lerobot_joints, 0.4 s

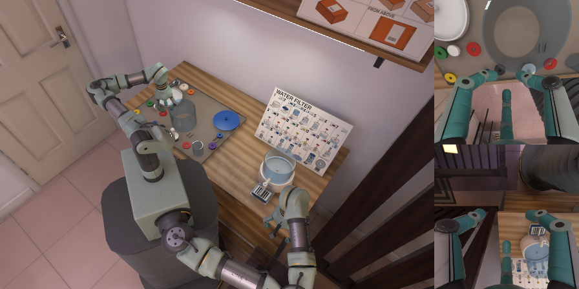R joints 99 54 -84 122 -120 122 117, 403 -248 239, 0 0 -100, 0 100 0, 78, tips 0 -50 147, 39 23 147, -39 23 147. L joints 88 120 -86 121 -124 111 -71, 163 573 166, 0 0 -100, 81 -59 0, 37, tips 0 27 146, 23 -13 147, -23 -13 147. Torso joints 342. Base. Camera 68 -513 1268, 19 56 -81, 94 -35 -2
{"right_j1.pos": 99.4, "right_j2.pos": 54.0, "right_j3.pos": -84.0, "right_j4.pos": 121.9, "right_j5.pos": -120.2, "right_j6.pos": 122.2, "right_j7.pos": 116.9, "right_grip.pos": 55, "right_thumb_x.pos": 0.0, "right_thumb_y.pos": -49.9, "right_thumb_z.pos": 146.9, "right_index_x.pos": 39.4, "right_index_y.pos": 22.8, "right_index_z.pos": 146.9, "right_middle_x.pos": -39.4, "right_middle_y.pos": 22.7, "right_middle_z.pos": 146.9, "left_j1.pos": 87.6, "left_j2.pos": 120.3, "left_j3.pos": -85.6, "left_j4.pos": 121.2, "left_j5.pos": -123.7, "left_j6.pos": 111.0, "left_j7.pos": -71.3, "left_grip.pos": 26, "left_thumb_x.pos": 0.0, "left_thumb_y.pos": 26.9, "left_thumb_z.pos": 146.3, "left_index_x.pos": 22.6, "left_index_y.pos": -13.3, "left_index_z.pos": 146.7, "left_middle_x.pos": -22.8, "left_middle_y.pos": -13.1, "left_middle_z.pos": 146.5, "t1.pos": 342.0, "forward.pos": 0.0, "left.pos": 0.0, "turn_left.pos": 0.0}

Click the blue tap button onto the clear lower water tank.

{"right_j1.pos": 99.8, "right_j2.pos": 53.9, "right_j3.pos": -84.4, "right_j4.pos": 121.7, "right_j5.pos": -119.9, "right_j6.pos": 122.0, "right_j7.pos": 116.9, "right_grip.pos": 44, "right_thumb_x.pos": 0.0, "right_thumb_y.pos": -42.1, "right_thumb_z.pos": 146.9, "right_index_x.pos": 32.1, "right_index_y.pos": 18.6, "right_index_z.pos": 147.0, "right_middle_x.pos": -32.2, "right_middle_y.pos": 18.7, "right_middle_z.pos": 147.0, "left_j1.pos": 92.6, "left_j2.pos": 130.5, "left_j3.pos": -99.0, "left_j4.pos": 114.4, "left_j5.pos": -125.8, "left_j6.pos": 101.1, "left_j7.pos": -69.2, "left_grip.pos": 26, "left_thumb_x.pos": 0.0, "left_thumb_y.pos": 27.4, "left_thumb_z.pos": 146.4, "left_index_x.pos": 22.8, "left_index_y.pos": -13.7, "left_index_z.pos": 147.1, "left_middle_x.pos": -23.5, "left_middle_y.pos": -13.7, "left_middle_z.pos": 146.9, "t1.pos": 340.7, "forward.pos": 0.1, "left.pos": -0.1, "turn_left.pos": 0.0}
